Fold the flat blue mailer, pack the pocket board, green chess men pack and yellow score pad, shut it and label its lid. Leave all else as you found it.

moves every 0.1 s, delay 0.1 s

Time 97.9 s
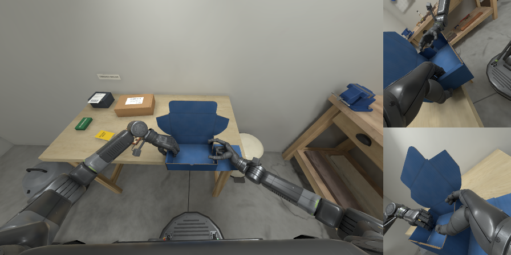C548 R524637336400506506505490599069t520506625i524590626m509590625r490541564l478539558e615608254 L472649335506600500400506501017t515466623i520435625m504434624r488435621l472435609e400607276 E499548

hold
Lt502482494i500515495m500506498r500504499l501502500
Lt502481493i499515494r500504499
Lt502480492i499516494m500506498r500504499l500502500
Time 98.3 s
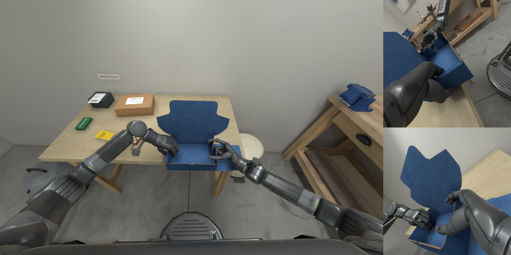C548 R524637336400506506505490599070t519505625i524591626m509590625r490541565l479539559e615608254 L471649335507600500400507501011t516464622i521439624m504438624r488438621l472438609e400607276 E499548

Lt502480492i499516494r500504499
Lt502480492m500505499r500504499
L502498500500500498500t502479492i499515495m500505499r500501500l500502500
L501497500500500495500t503477490i499516494m500505498r500501500
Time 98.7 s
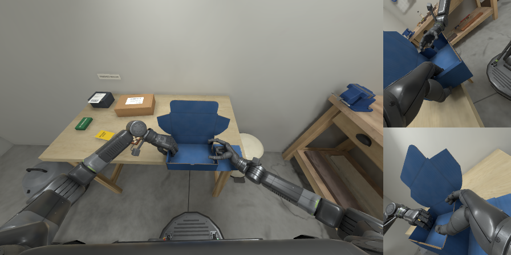C548 R524637336400506506505490599070t519505625i524591626m509590625r490541565l479539559e615608254 L471649335507600500400507501004t516461622i521442624m504441623r488441620l472439609e400607276 E499548

L501496500500500495500t503475489i499517493m500506498r500502500l500503500
Lt503474488i498518492m500507497l501503499
Lr500503499
Lr500504499l501503499
